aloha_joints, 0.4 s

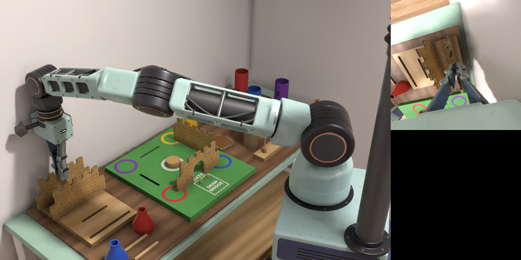R joints -11 76 -47 40 47 76 95, 717 -44 99, -1 0 -100, 91 -41 -1, 6. Torso joints 359. Base. Camera -10 974 986, 27 -80 -54, -95 -30 -2
[-0.187, 1.322, -0.823, 0.706, 0.823, 1.335, 1.663, 0.04, 0.359, 0.000, 0.000, 0.000]

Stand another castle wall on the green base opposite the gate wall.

[-0.193, 1.278, -0.827, 0.736, 0.810, 1.349, 1.649, 0.02, 0.359, 0.000, 0.000, 0.000]
